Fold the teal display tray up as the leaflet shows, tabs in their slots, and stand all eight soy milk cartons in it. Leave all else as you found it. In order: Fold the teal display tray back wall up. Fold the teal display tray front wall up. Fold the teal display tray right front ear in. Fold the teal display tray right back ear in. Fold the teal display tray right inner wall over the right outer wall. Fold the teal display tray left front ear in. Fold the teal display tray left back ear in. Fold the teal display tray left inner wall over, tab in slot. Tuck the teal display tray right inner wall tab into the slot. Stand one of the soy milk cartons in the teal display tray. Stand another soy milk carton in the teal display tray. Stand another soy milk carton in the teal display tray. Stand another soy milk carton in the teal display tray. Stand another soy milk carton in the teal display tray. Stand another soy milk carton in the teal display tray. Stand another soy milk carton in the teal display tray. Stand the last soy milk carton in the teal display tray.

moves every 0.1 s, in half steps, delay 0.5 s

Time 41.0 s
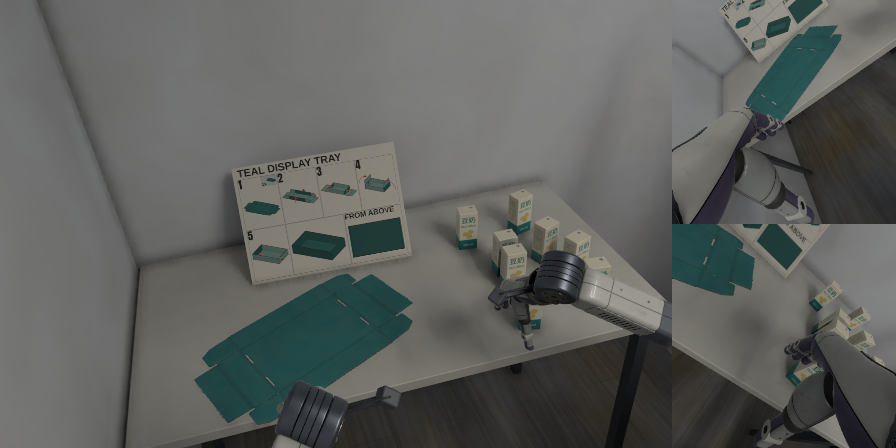C534 R564719470500600500477500597096t515488623i521606624m504606625r487607622l472604602e643706425 L473699395500600500523500403096t515512623i521394624m504394625r488393622l472396602e443699314

hold
R500496500 L500496500
R500488500e500488500 L500488500e500488500
R500474500e500474500 L500476500e500474500
R500462500e500462500 L500462500e501460497
R500452500e498456501 L500452500e500458504
R500450500e498456501 L500448500e500460509
R500456500e498460501 L500456500e499464507
R500460500e500460500 L500460500e500460500
R500460500e500458500 L500460500e499456498
R500452500e500452500 L500452500e500452500
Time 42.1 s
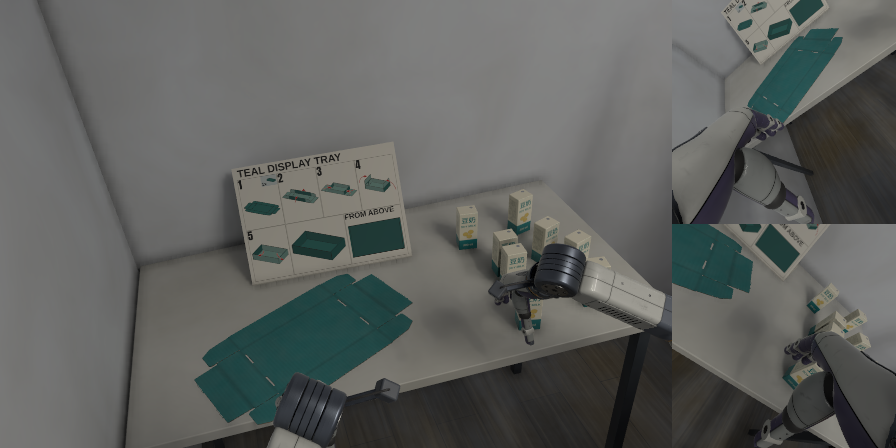C534 R564713470500600500477500597096t515488623i521606624m504606625r487607622l472604602e643699425 L473693395500600500523500403096t515512623i521394624m504394625r488393622l472396602e443692314

R500450500e500450500 L500450500e500450500
R500450500e500450500 L500452500e500450500
R500450500e500450500 L500450500e500450500
R500450500e500450500 L500450500e500450500
R500450500e500450500 L500450500e500450500
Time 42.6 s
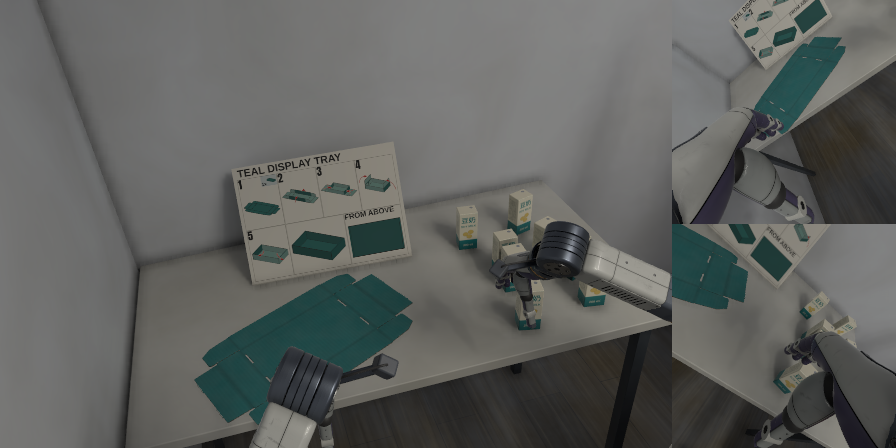C534 R564702470500600500477500597096t515488623i521606624m504606625r487607622l472604602e642689425 L473682395500600500524500403096t515512623i521394624m504394625r488393622l472396602e443682315

R500450500e500450500 L500450500e499450498
R500450500e500450500 L500450500e500450500
R500452500e500450500 L500452500e499450498
R500454500e500450500 L500452500e501450497
R500458500e500456500 L500458500e500454496
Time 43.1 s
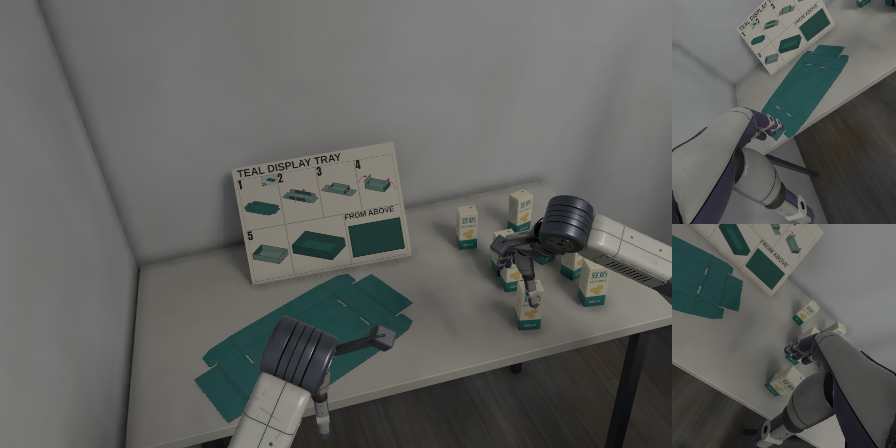C534 R564690470500600500477500597096t515488623i521606624m504606625r487607622l472604602e642676425 L473670395500600500523500403096t515512623i521394624m504394625r488393622l472396602e443670315

R500468500e502464499 L500468500e499460494
R500480500e502476499 L500480500e500472491
hold
hold
hold
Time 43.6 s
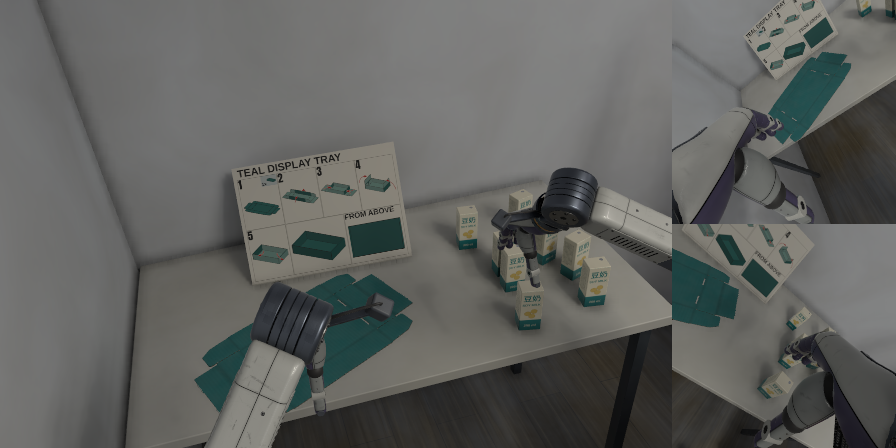C534 R564678470500600500477500597096t515488623i521606624m504606625r487607622l472604602e643664425 L473658395500600500523500403096t515512623i521394624m504394625r488393622l472396602e443658315

hold
hold
hold
L500500500 B506500505
B516500514
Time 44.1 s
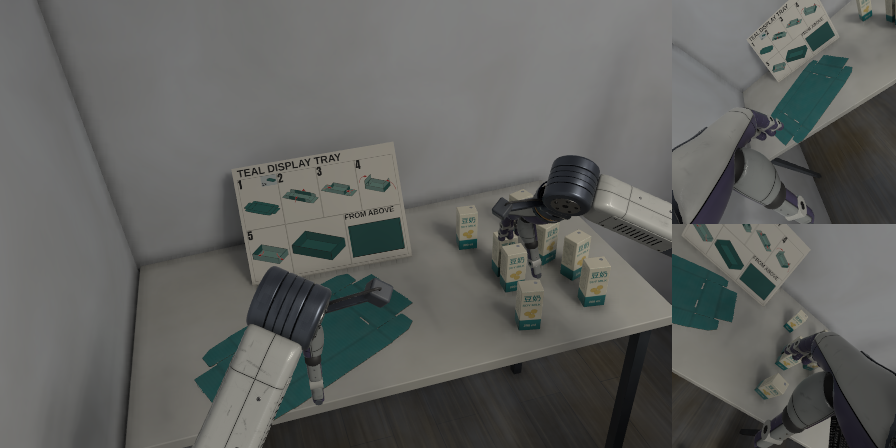C534 R564675470500600500477500597096t515488623i521606624m504606625r487607622l472604602e643662425 L473655395500600500524500403096t515512623i521394624m504394625r488393622l472396602e443654313

B529499525
B541498535
B552497544
B559495551
B564492555
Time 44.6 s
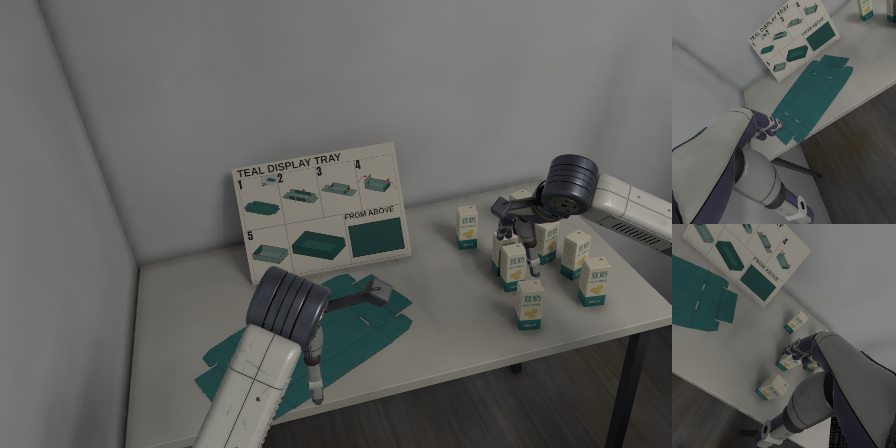C534 R562674471500600500475499597096t515488623i521606624m504606625r487607622l472604602e640662428 L472654395500600500525500403096t515512623i521394624m504394625r488393622l472396602e443654314

B565489556
B564487556
B559485553
B553484549
B545485541
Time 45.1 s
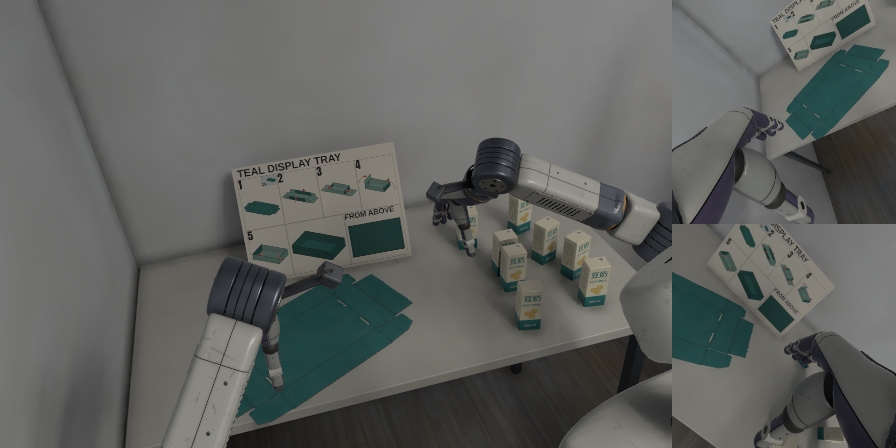C534 R530675493500600500460500592096t515488623i521606624m504606625r487607622l472604602e615662462 L454655402500600500540500409096t515512623i521394624m504394625r488393622l472396602e439654317

B534488532
B522491521
B510495510
hold
hold
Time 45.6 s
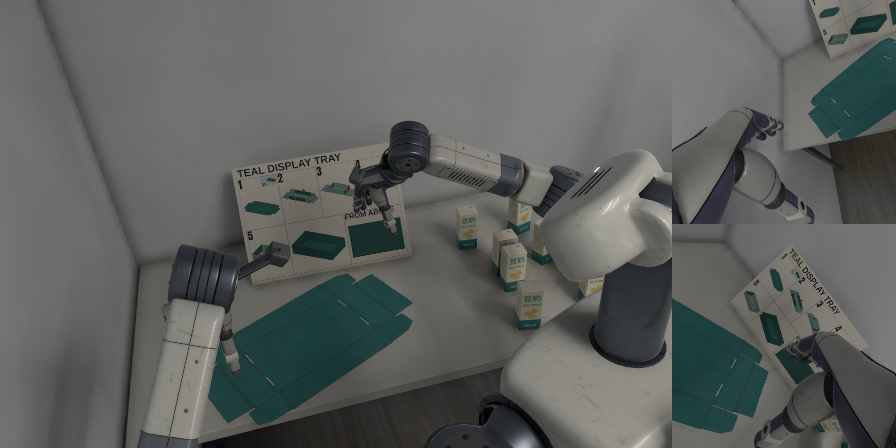C534 R496675511500600500444500583096t515488623i521606624m504606625r487607622l472604602e585661496 L437655409500600500557500418096t515512623i521394624m504394625r487393622l472396602e439654321

hold
hold
hold
hold
hold
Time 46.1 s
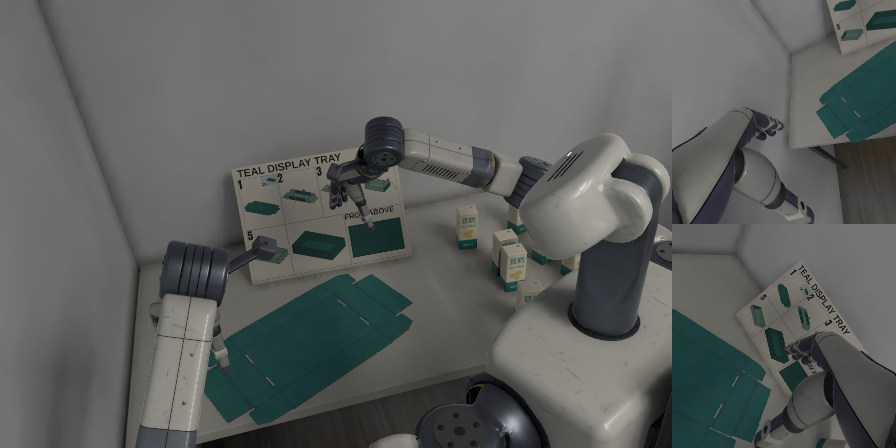C534 R490674514500600500440500580096t515488623i521606624m504606625r487607622l472604602e579661503 L435655409500600500560500420096t515512623i521394624m504394625r488393622l472396602e439654322

hold
hold
hold
hold
Ri499500500m500496500
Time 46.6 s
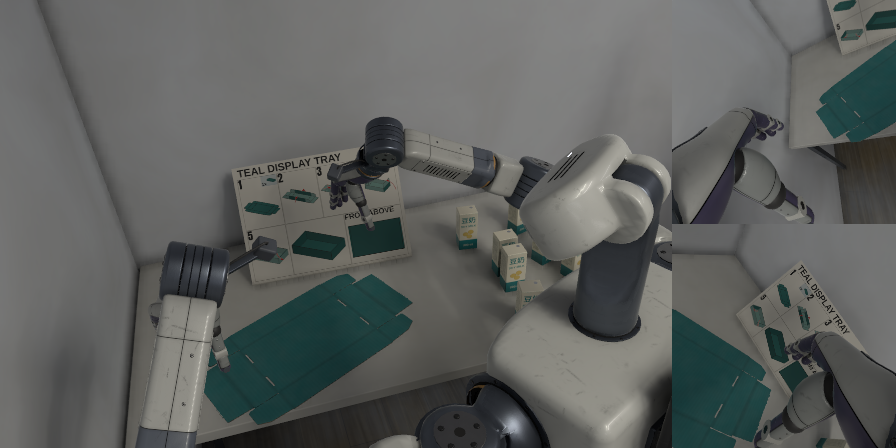C534 R489675514500600500440500580096t515488623i521606624m504606625r487607622l472604602e579662503 L435655409500600500560500420096t515512623i521394624m504394625r488393622l472396602e439654322

Ri497500500m500476497r500484501l500495502
Ri496500500m501450480r500456492l502471507
Ri495500500m502446456r502438465l506442491
Rm502467457r503453448l507442463
Rm501488474r502480458l505468455
Rr501497481l501493468
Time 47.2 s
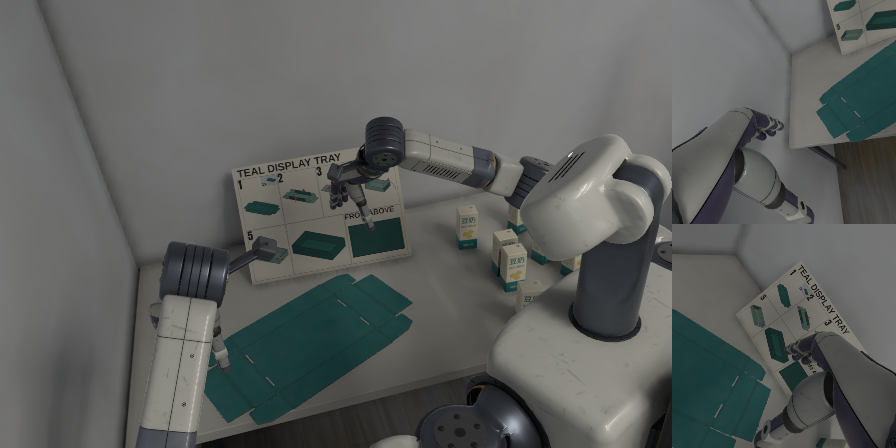C534 R489675514500600500440500580096t515488623i520606624m504598625r487603622l472603603e579662503 L435655409500600500560500420096t515512623i521394624m504394625r488393622l472396602e439654322

Rm500499495l500500490
Rr500500498l501500498
Rr500500498l501500498
Rr500500498
Rr500500498
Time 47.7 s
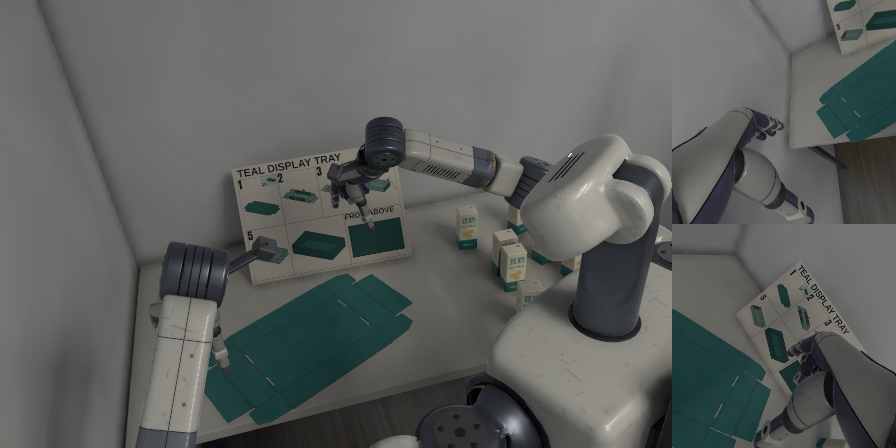C534 R489675514500600500441500580072t515488623i515605624m506544578r490540570l479538564e579661503 L435655409500600500560500420096t515512623i521394624m504394625r488393622l472396602e439654322

Rl500501499 Li499500500m500507500r500502500
Rr500501499 Li497500500m500533494r500520501l501508504
Li495500500m501555473r501552487l503537506
Li495500500m502550457r502562457l507561486
Lm502527461r502541447l506553460
Ll505526456
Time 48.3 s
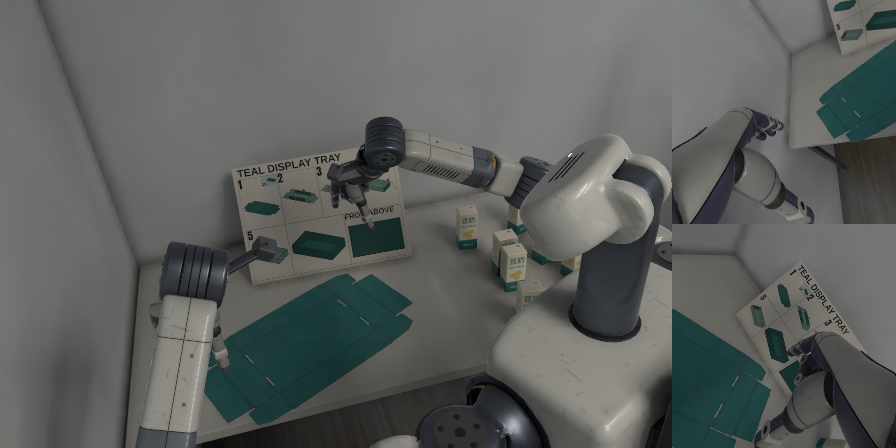C534 R489675514500600500440500580072t515488623i515605624m506544574r490539567l479538560e579661503 L435655409500600500560500420096t515512623i521394624m504395625r488394622l472396602e439654322

Lm500503492r501501488
Lm500500495r500500498
Lm500500496r500500498
Lr500499497l500500498
Lr500500498
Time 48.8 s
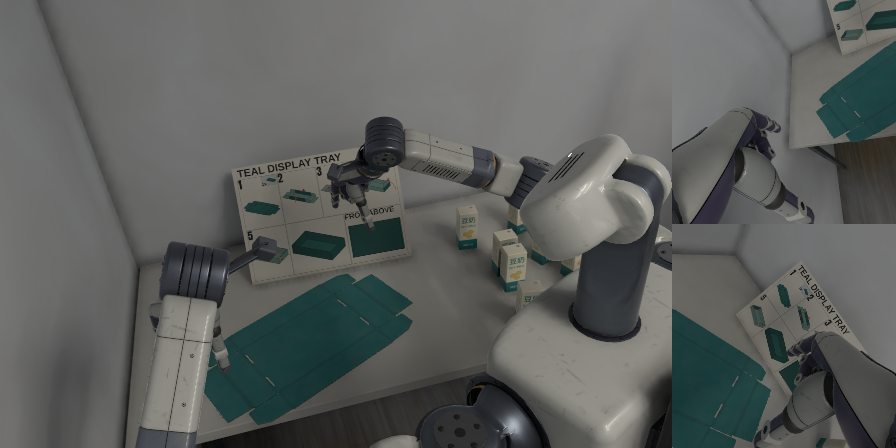C534 R489675514500600500440500580072t515488623i515605624m506544574r490540566l479539560e579661503 L435655409500600500560500420072t515512623i515395624m506456580r490460571l479462571e439654322

R497504499500498500500 L502504504t500492502i500514502r500500498l500499497
R491514495500488500500 L507516516500502500500t500488501i500517498r500500499
R481528493500476500500 L516532535502504499500t500488501i500515496
R474544490500466500500 L524548553503504501500t500490498i501513485
R466554489500458500500 L531560567503504501500t500491493i500505493
R462560484500452500500 L538574579504506500500t500488485i500503492
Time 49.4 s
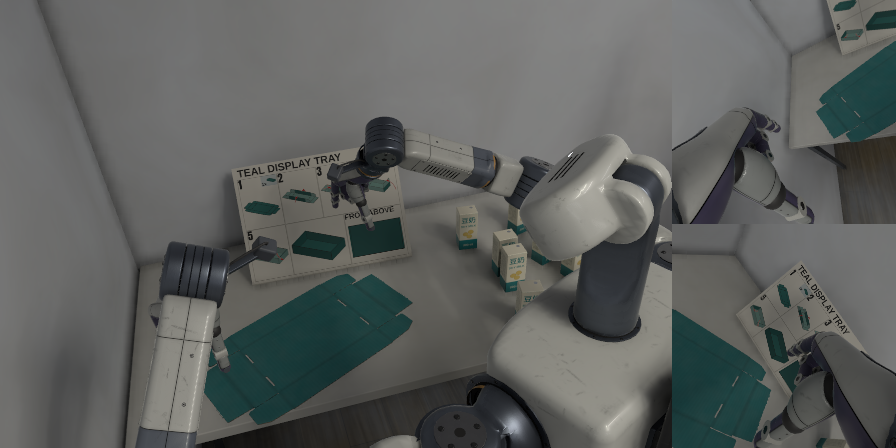C534 R489675514500600500440500580072t515488623i515605624m506544574r490540566l479539560e579662503 L435655409500600500560500420068t515511623i515398625m506457574r490460567l479462561e439654322

R459562483500450500500 L543582588504508500500t501488492i500502500
R459564483499450503500 L544586592504508500500t499502501i500500498
R459564483499448503500 L545586594506508499500t500501499i500501497
R463566486498448501500 L543586595507508501500t499497497i500503499
R465566485500448500500 L544586592507508501500t501484495i502513498m500500497r500500497l500500498e494536578
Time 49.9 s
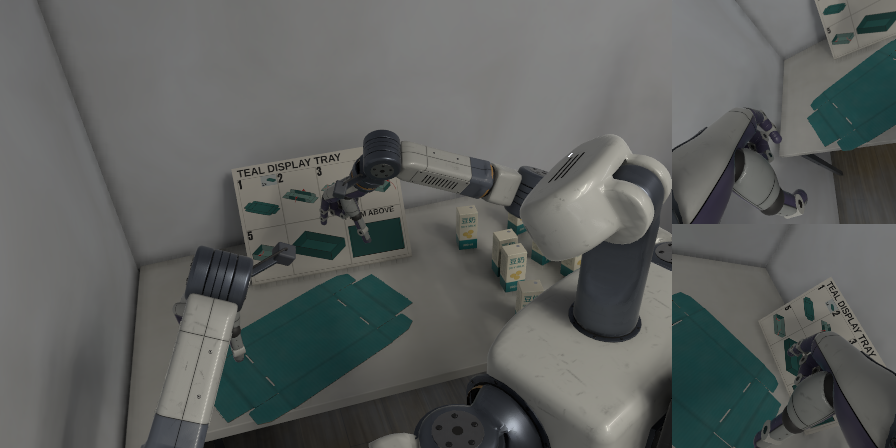C534 R483685511501600500420500560072t515488623i515605624m506544574r490540566l479539560e579668502 L441667422500600502557501418038t516490618i515418614m506457574r490460566l479461560e437657329

R467568486501450502500 L544586592505508502500t500499495i500499499m500499500r500500501l501500500
R473570488501450502500 L543586590504508500500t500498500i500503498m500500499r500500499l500500499
R476572491501450502500 L543592588504508500500t500507498i499493500m500500502r500500501l500500501
R481574493500448500500 L536598578507508501500
R487574495500448500500 L528604562507506501500t500504498m500500501r500500501
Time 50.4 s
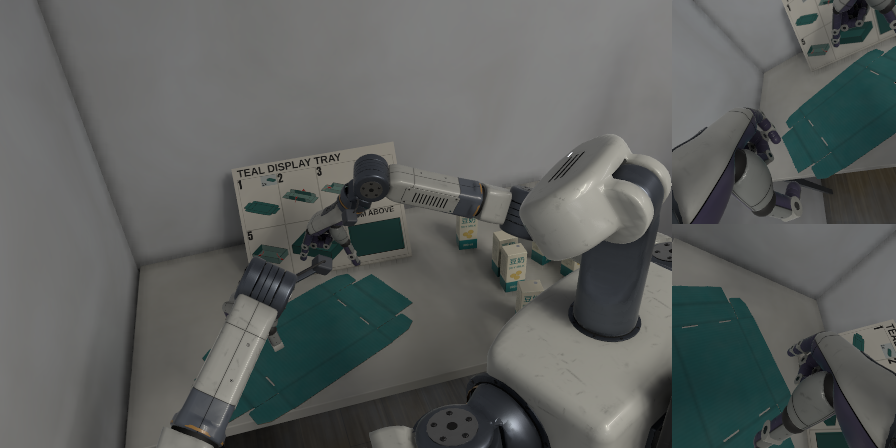C534 R473701507501600500402501520072t515488623i515605624m506544574r490540566l479539560e575676499 L452688445500600506551505414027t515482612i516424611m506457574r490460565l479461559e433666347

R491572495500452500500 L519604542504506500500e515550524
R494566496501456502500 L512598525504506500500e512542508
R497560499501464502500 L503588512e511536495
R500552500500478500500 L500578504e510534493
R500542500500492500500 L500562500
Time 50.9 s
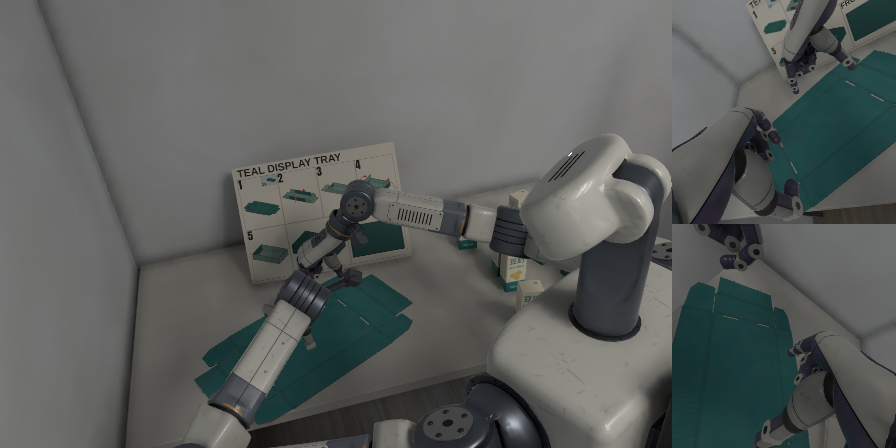C534 R468719505501600500403501477072t515488623i515605624m506544574r490540566l479539560e568683494 L462711465500600510545508411032t516486609i516421610m506456574r490460566l478461560e435678364

R500534500 L500548500
R501524502 L500534500
R501514502 L500518500
hold
hold
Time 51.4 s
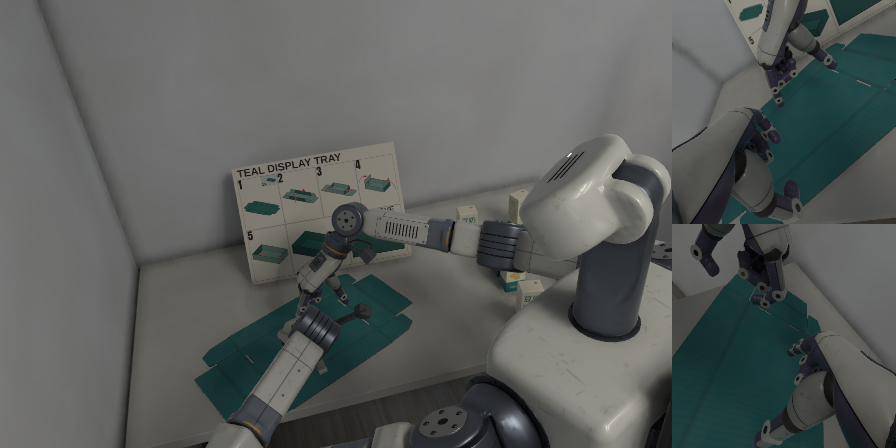C534 R467732505500600500411500454072t515488623i515605624m506544574r490540566l479539560e562686489 L463731468501599511542510410033t516486609i516421610m506456574r490460566l478461560e438687365

hold
hold
hold
hold
hold
hold
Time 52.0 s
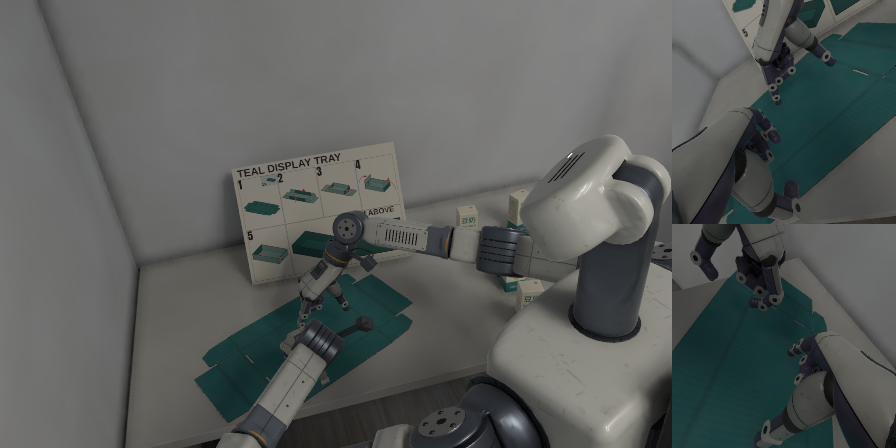C534 R467736505500600500411500454072t515488623i515605624m506544574r490540566l479539560e562688488 L463736468500599512543510410033t516486609i516421610m506456574r490460566l478461560e439689364

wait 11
R501512497 L500510500
R503526497 L502518499
R505534498 L504526498
R505534498 L504526498
R504536498 L504524498
R502538499 L504520498
R500540500 L502518499
R500540500 L502516499
R503542501
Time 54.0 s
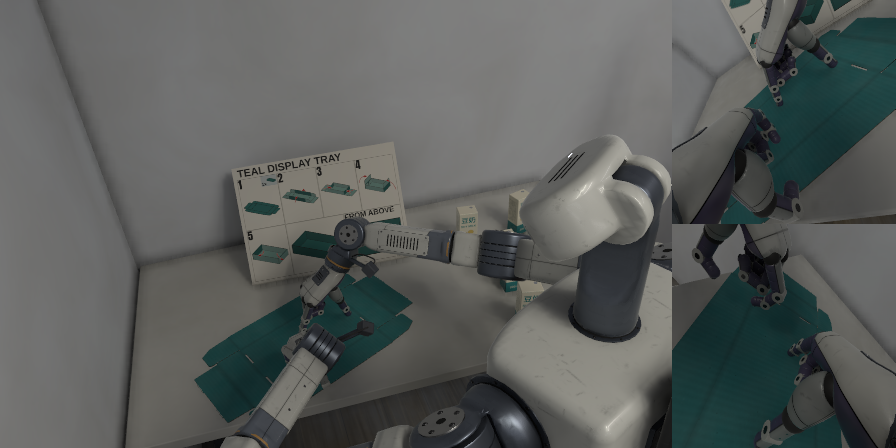C534 R468741504500600500411500454072t515488623i515605624m506544574r490540566l479539560e562690487 L464740468500599511543510410033t516486609i516421610m506456574r490460566l478461560e440691364

Rt500503501i501501500
Rt500504502
Rt501505502
Rt501506502i502502499
Rt501507502i502503499
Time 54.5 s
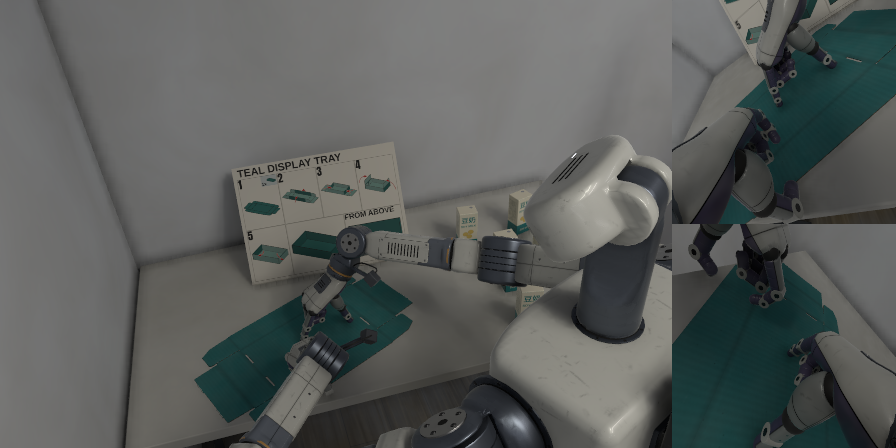C534 R467745504498600500411499454075t515485622i514604624m506544574r490540566l479539560e561692485 L465743467500599512543511410033t516486609i516421610m506456574r490460566l478461560e441693364

hold
Rt500508503 L493506508
Rt500508503i501504499 L491508509
hold
Rt500509503
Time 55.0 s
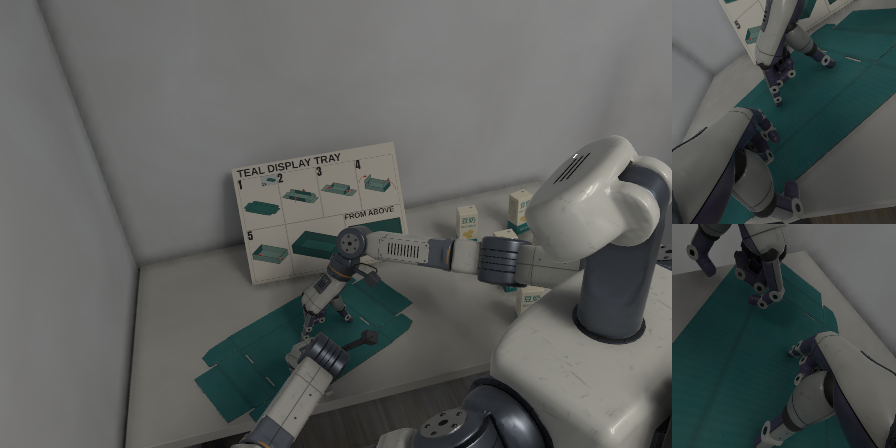C534 R467745504498600500411499454074t515485622i515604624m506544574r490540566l479539560e561692485 L465743467500599512543511410033t516486609i516421610m506456574r490460566l478461560e441693364

Rt501510503i501503499
hold
Rt501510503
R503544501t501511503 L495512504
R503546501 L494524507
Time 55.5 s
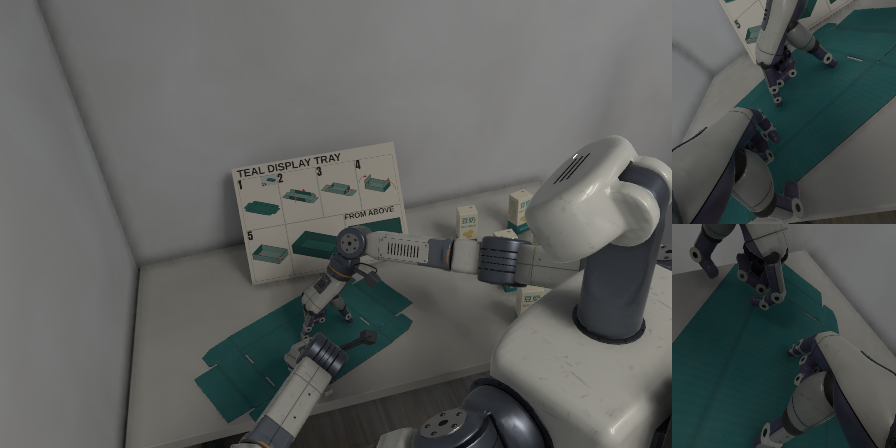C534 R467745504499600501411499454075t515485622i515606624m506544574r490540566l479539560e561692485 L464744468500599512543511410033t516486609i516421610m506456574r490460566l478461560e441693364

R503548501 L494528507
Rt501512503 L493526508
L490516511
L486510517
Rt501513504i502501500 L481508522
L480508523e499494512
Rt501514504 L479510521e499494512
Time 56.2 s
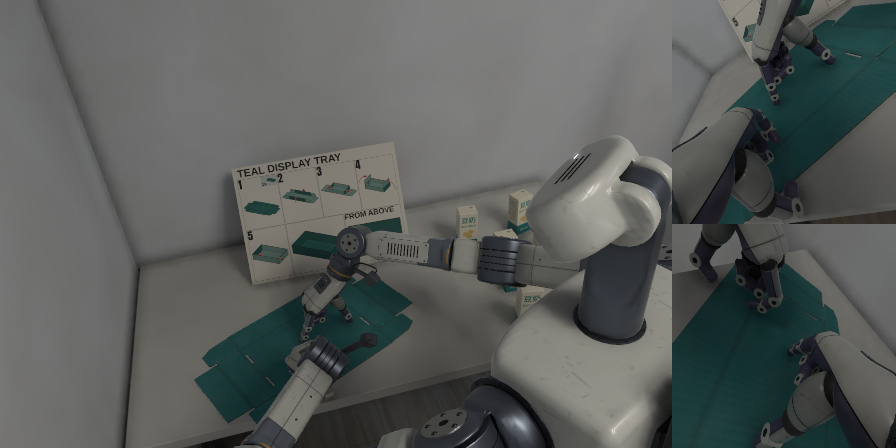C534 R468745504499600501411500454075t515486622i515606623m506544574r490540566l479539560e561691485 L464747468500599512543511410033t516486609i516421610m506456574r490460566l478461560e441695364

L482512519t499496499
L484508518t498494499
Rt503514504i503500500 L485502516
L487498515t497492498
L489492514
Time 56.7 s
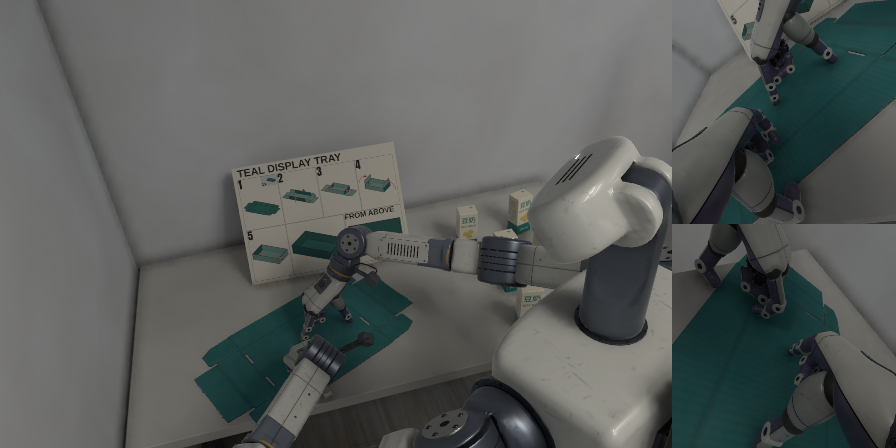C534 R468745504499600501411500454074t514486622i515607623m506544574r490540566l479539560e560691485 L463747470500599511542510410037t517490610i516421610m506456574r490460566l478461560e441694366

Ri504499501 L490486516t498491497
Rt503514504i505498501 L488480517t499491496
Ri505497501 L485476520
Rt504515504i506495502 L484474523t500491496
Ri505493503 L480472529t500491496
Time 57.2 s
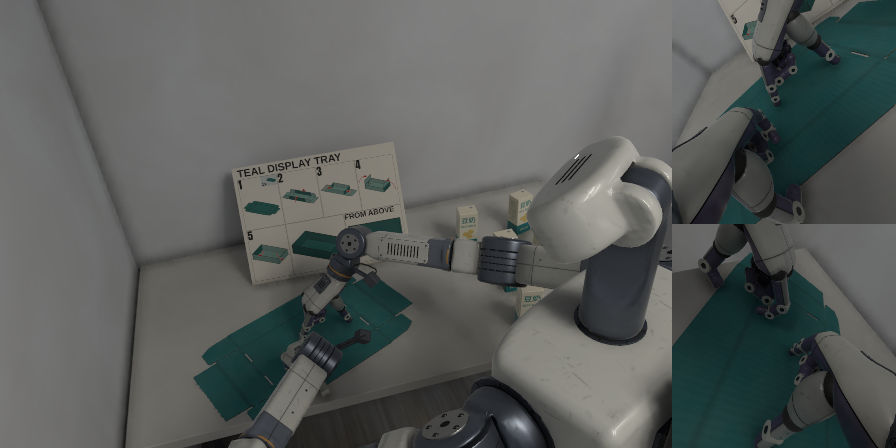C534 R467745504499600501411500455074t514487623i514607623m506544574r490540566l479539560e561691485 L462747471501599511543509410037t516490611i516421610m506456574r490460566l478461560e441694367

Ri505491504 L481478526t501502501
Ri504488504 L476478529t501505502
Rt503516503i504486504 L473482532
Ri504485505 L469488538t500503501
Rt504518504i504484505 L468494541
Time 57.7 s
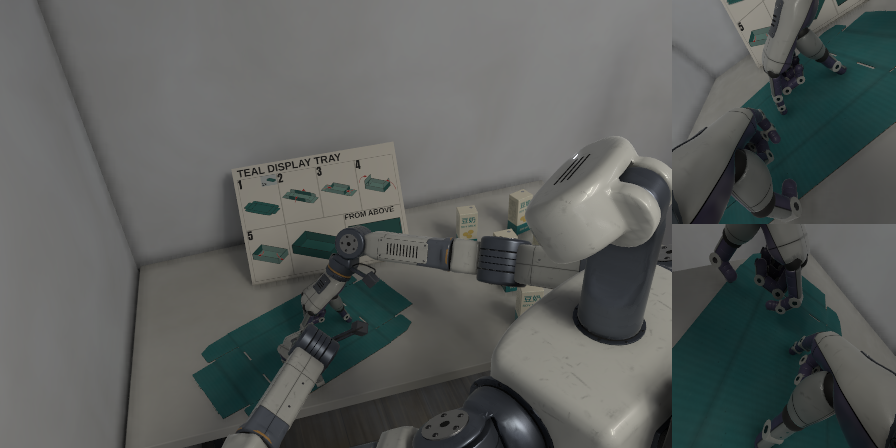C534 R467745505499600501411500455075t515486622i515608622m506544574r490540566l479539560e560691485 L460741474500599512543511410028t515481607i516421610m506456574r490460566l479461560e440691369

L468504541e504492529
L468516541e506496528
Rt504519505 L471524537e507500525
Rt504520505 L475530531
L480532524
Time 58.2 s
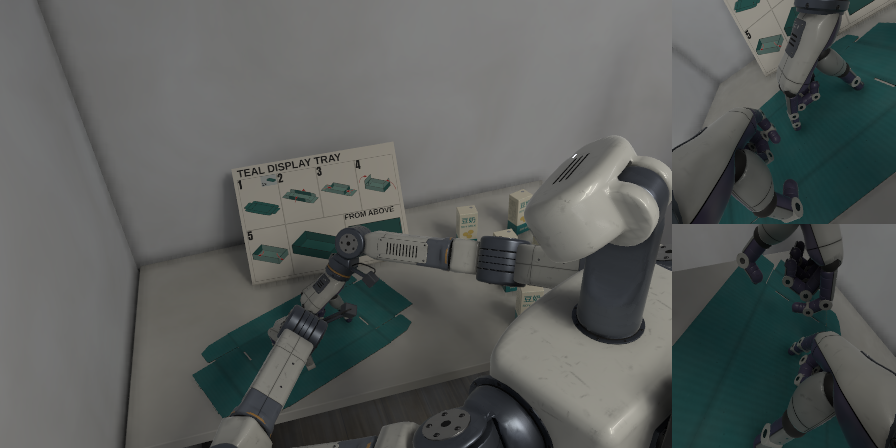C534 R467745505499600501411500455075t515485622i515607623m506544574r490540566l479539560e560691485 L455735480500599512543510410032t515486609i516421610m506456574r490460566l478461560e440689374

Rt504521505 L484530518
L491522513
Rt504522505
hold
hold
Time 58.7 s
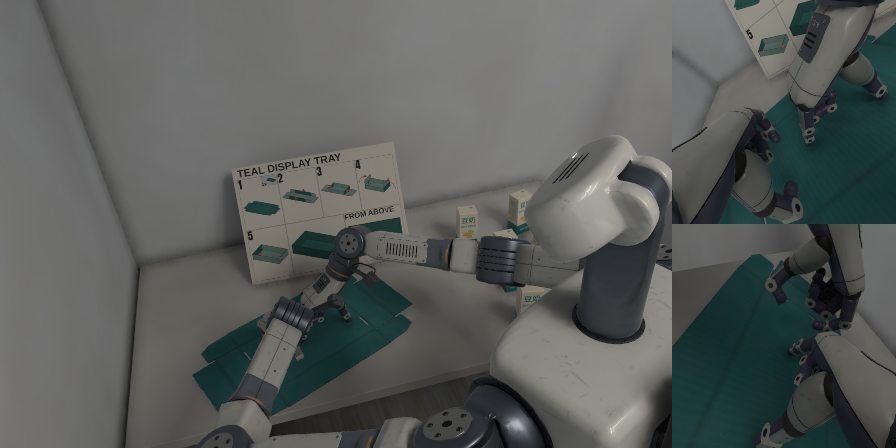C534 R467745505499600501411499455075t515485622i515606623m506544574r490540566l479539560e560691485 L449739488500599512543510410033t515486609i516421610m506456574r490460566l478461560e442689380

Rt504523505
hold
L495508504
Rt504522505
hold
Rt504521505 L495506504
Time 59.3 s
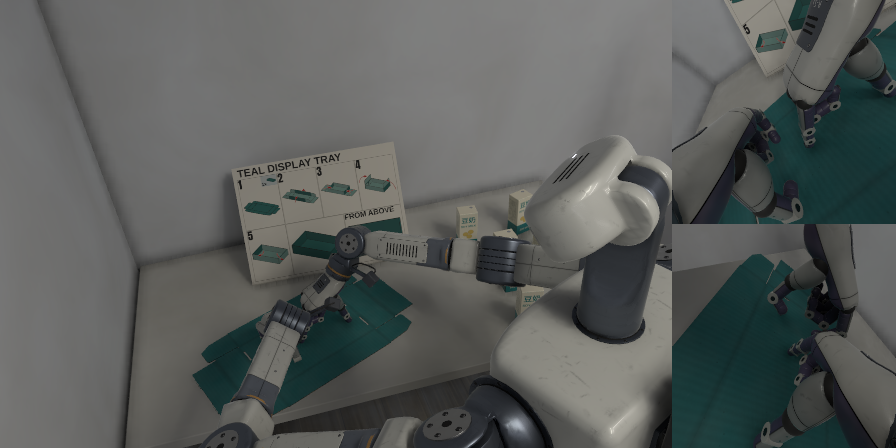C534 R467745505499600501411500455075t515486622i515606623m506544574r490540566l479539560e560691485 L448741490500599512543511410033t515486609i516421610m506456574r490460566l478461560e443690381

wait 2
Rt503520505 L498490501
L502474495
L516466477500502500500
Ri503485504 L529476458
L541490440
L546500433499502498500e486496445
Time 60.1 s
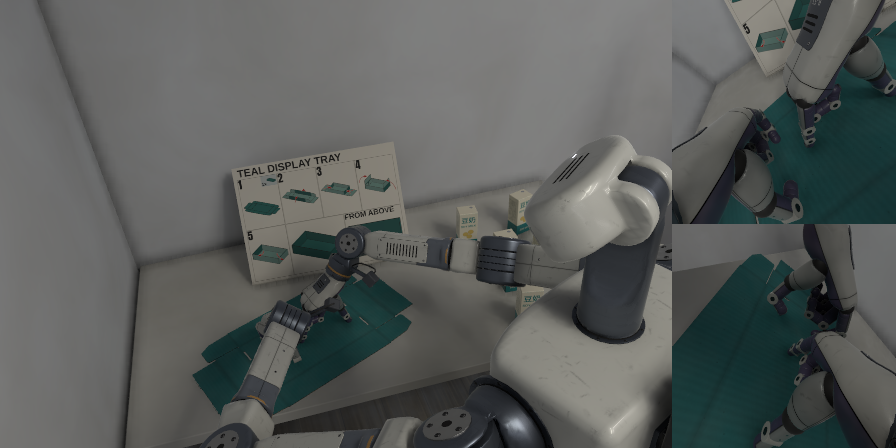C534 R467745505499600501411500455074t515486622i515606623m506544574r490540566l479539560e560691485 L448741490500599512543511410033t515486609i516421610m506456574r490460566l478461560e443690381

L545512435499504498500
Rt504521505 L540522442
L528536461497502499500
L516546477497502499500
L504546494
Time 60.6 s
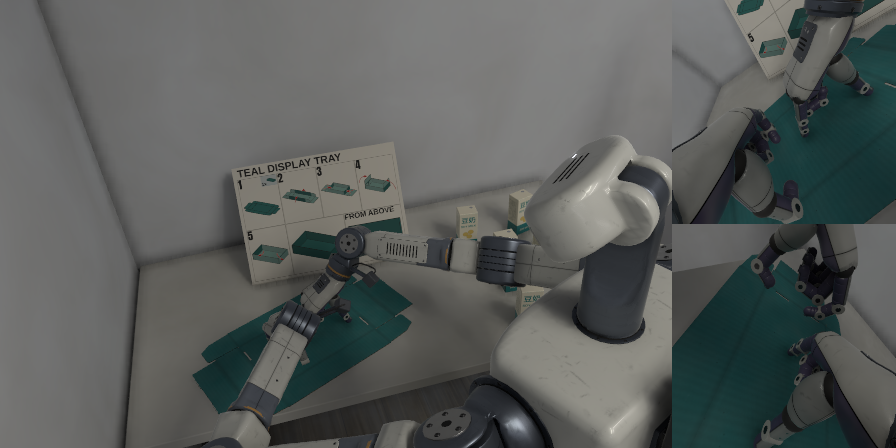C534 R467745504499600501411499455074t515486622i515606624m506544574r490540566l479539560e560691485 L456735478500599513542511410033t515486609i516421610m506456574r490460566l479461560e440688371

L498542501
L493536508
Rt504522505 L490534511
L491526513
L493520510
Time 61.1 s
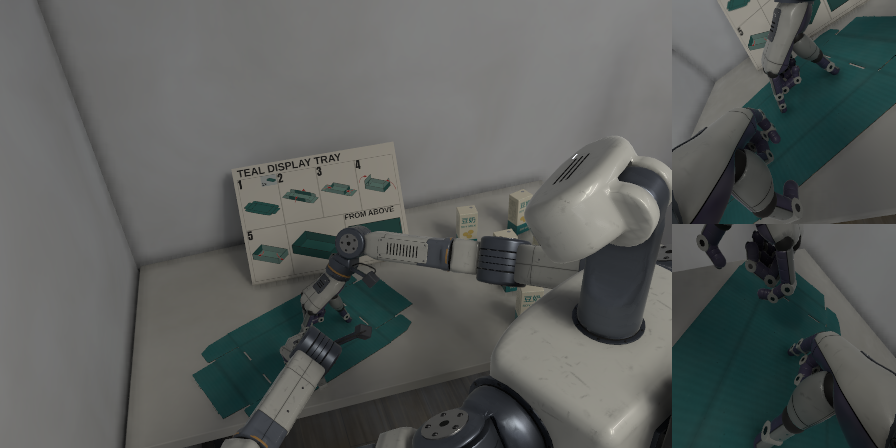C534 R467745504499600501411499455074t515486622i515606623m506544574r490540566l479539560e560691485 L463742468500599512540511409033t515486609i516421610m506456574r490460566l478461560e440691363

L491512513
L486510517
Ri504485504 L482510524
Rt505522505 L482510524t500500501
L481512522
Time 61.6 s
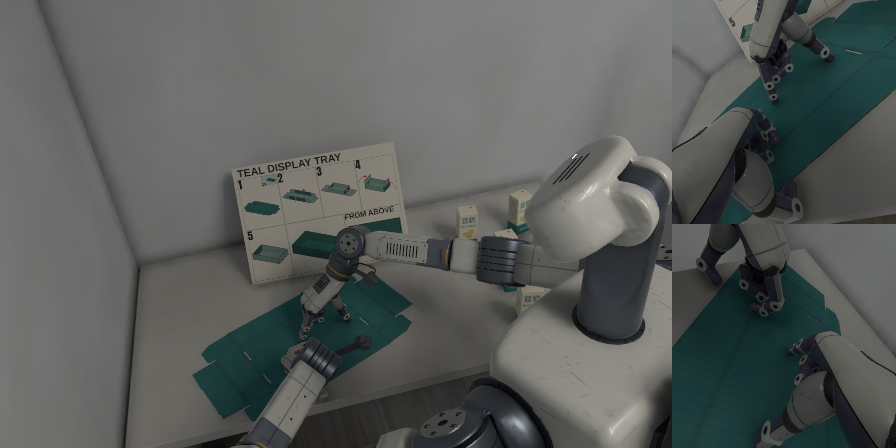C534 R467745504499600501411500455074t515486622i515606623m506544574r490540566l479539560e560691485 L462747469500599512540511409033t515486608i516421610m506456574r490460566l478461560e441694364

L483512521t499496500
L486510517t499494499
Rt507522505 L488504517t498492499
L488498517t497491498
Rt507522505 L488494517t497490497e496488506
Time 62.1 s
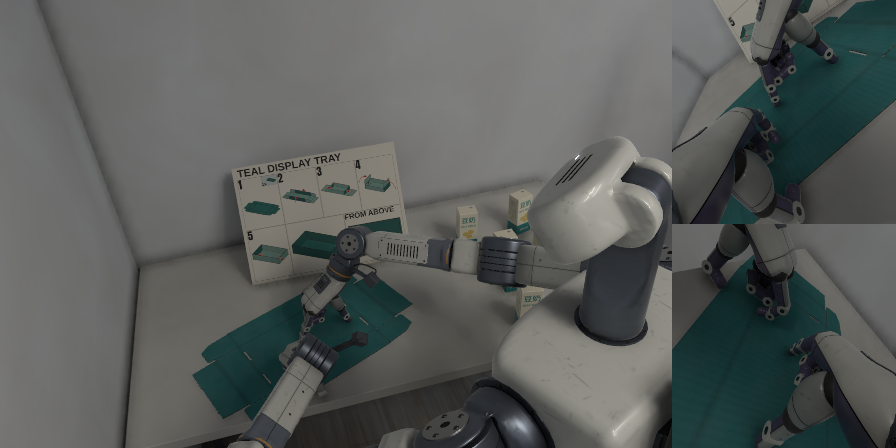C534 R467745504499600502411500455073t513487623i515606623m506544574r490540566l479539560e560691485 L461747471501599511540510409038t517491610i516421610m506456574r490460566l478461560e441694366

Rt507522505 L488486517t497489496e495486504
L488480517
Ri505486504 L487476519t498492496
L490480516t501502500
L484476518t502505502
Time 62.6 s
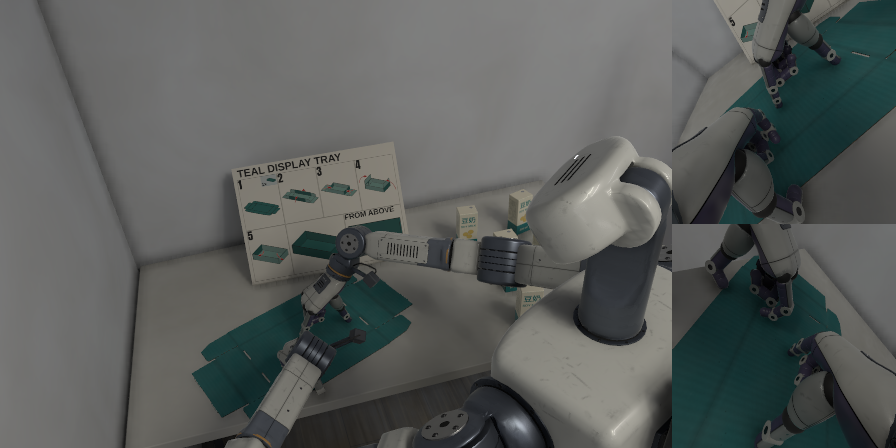C534 R467745505499600501411499455073t514487623i515606624m506544574r490540566l479539560e560691485 L460746472501599511540509409037t516490611i516421610m506456574r490460566l478461560e441693367

L480478524t501505502
L477480530
L475484536t500501500
L470488540
L469498543
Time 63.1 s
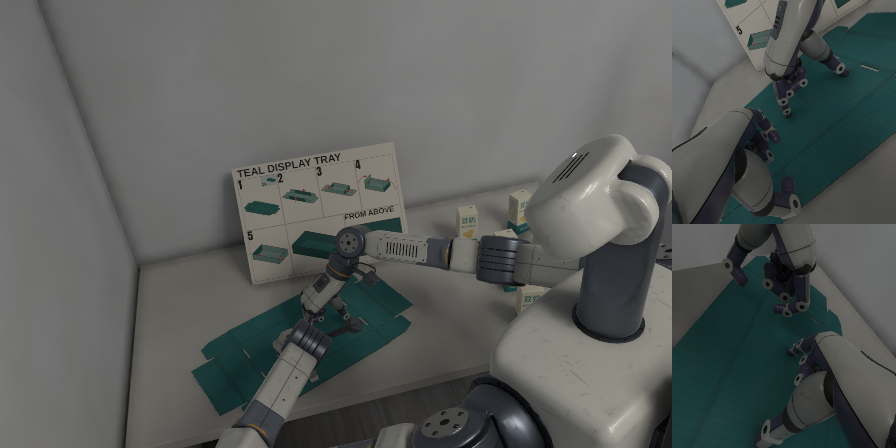C534 R467745505499600501411500455073t515487623i515606624m506544574r490540566l479539560e560691485 L458740475500599512540511409030t515483608i516421610m506456574r490460566l478461560e440690369

L468508541
L470518540
L473526537
L477532530e508502523
L484532523
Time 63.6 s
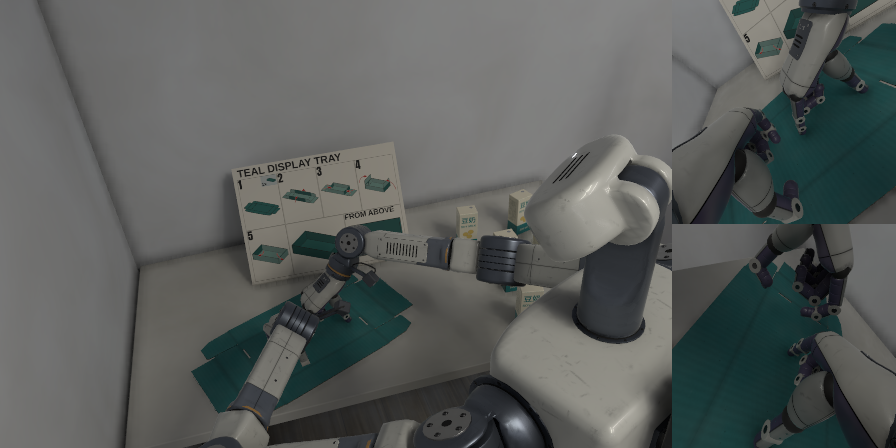C534 R467745505499600501411500455073t515487623i515606624m506544574r490540566l479539560e560691485 L452735483500599512540511409032t515486609i516421610m506456574r490460566l478461560e440688375

L488528517
L492520510
hold
L495506504
hold
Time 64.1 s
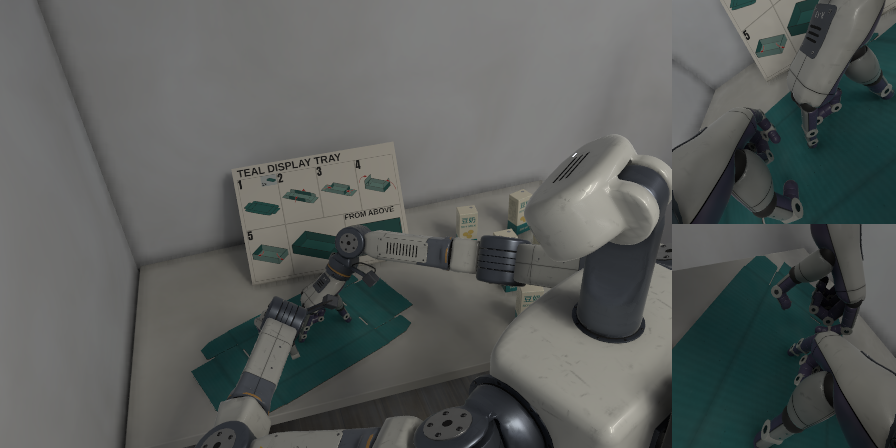C534 R467745505499600501411500455073t515487623i515606624m506544574r490540566l479539560e560691485 L447740491500599512540511409032t515486609i516421610m506456574r490460566l479461560e442688381

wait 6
Rt505521505
hold
hold
Ri505486504
hold
Rt505520505
hold
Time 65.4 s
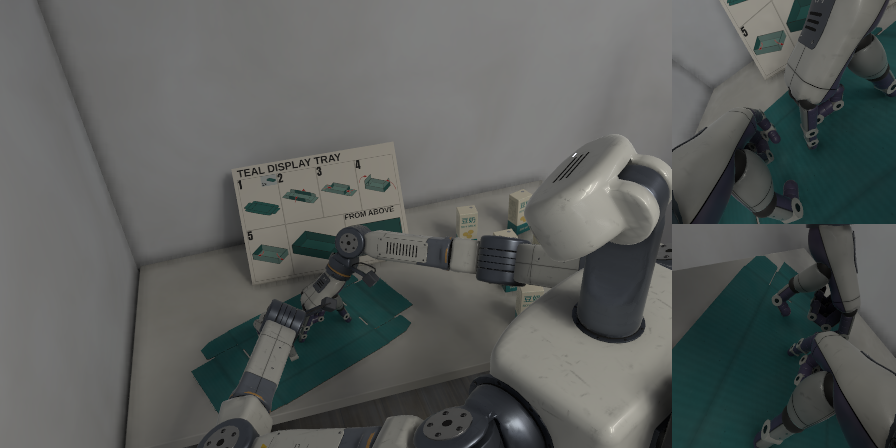C534 R467745505499600501411500455073t515487623i515606624m506544574r490540566l479539560e560691485 L446742491500599512540511409032t515486609i516421610m506456574r490460566l479461560e443689382

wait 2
Rt505519505
Rt505519504
L498494501
Rt505519504 L501478497
L510468482500502500500
L523472463
L537484441499502498500
L545496429499502498500
Rt505520505 L545510429e488502440
L542518437e492502449
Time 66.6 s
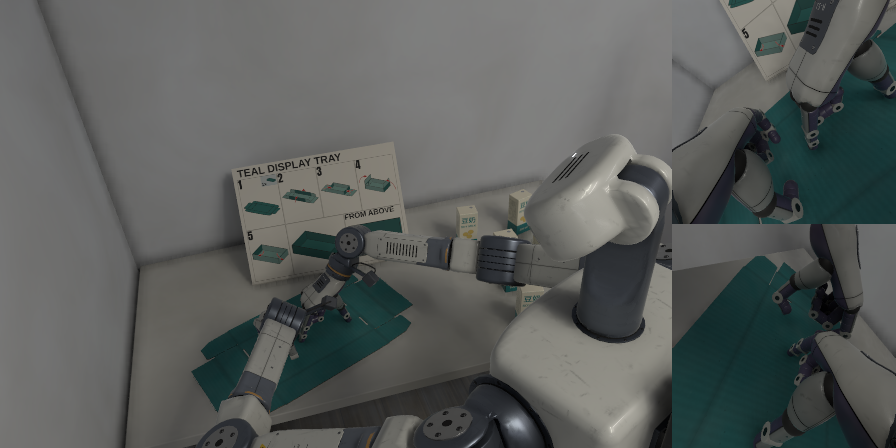C534 R467745505499600501411499455073t515486622i515605624m506544574r490540566l479539560e560691485 L447738491500599512540511409032t515486609i516421610m506456574r490460566l478461560e442688380

Rt505521505 L532532455497502499500
L520542471
L508548488
L499544498
L494538507
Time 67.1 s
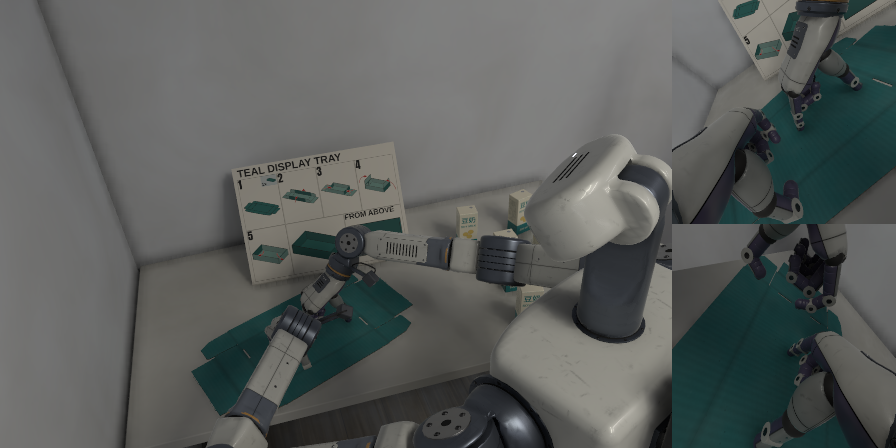C534 R467745505499600501411499455073t515487623i515605624m506544574r490540566l479539560e560691485 L457735475500599513538512408033t515486609i516421610m506456574r490460566l478461560e439688367

L492534510
L492528510
L493522510
L491514513
L486510517
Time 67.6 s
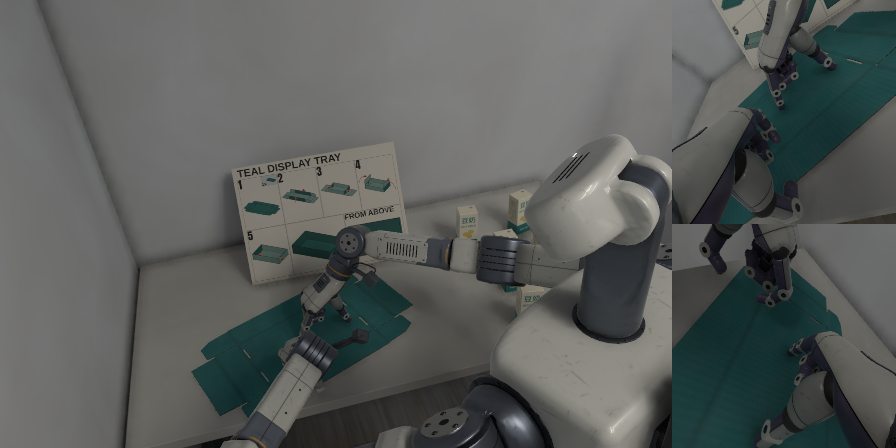C534 R467745505499600501411499455073t515487623i515605624m506544574r490540566l479539560e560691485 L461744469500599512537511408033t515486609i516421610m506456574r490460566l478461560e440691364

L483510521
L481510522
L481512522t499499501
Rt507519505 L483512521
L486510517t498495500
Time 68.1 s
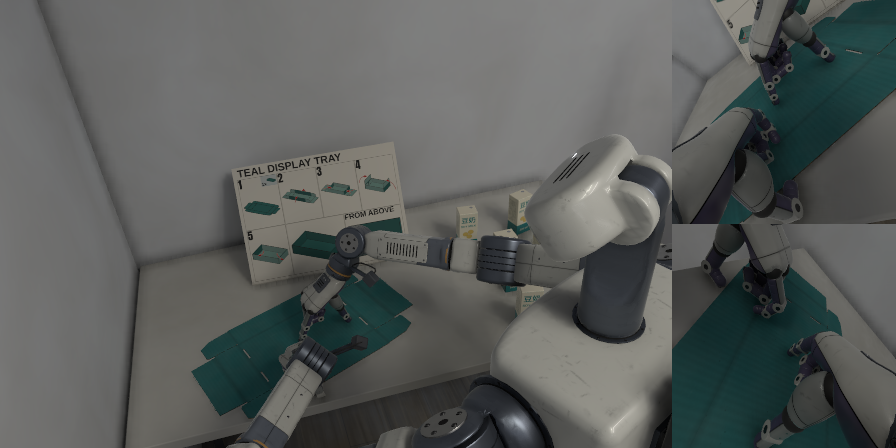C534 R467745505499600501411499455073t515487623i515605624m506544574r490540566l479539560e560691485 L460748471500599512537511408032t515486608i516421610m506456574r490460566l478461560e441693365

L488506517t498493499
Rt508518504 L488500517t497491498
L488496517t497490497
Rt508518504 L486488517t497489497
L488480517t498489496
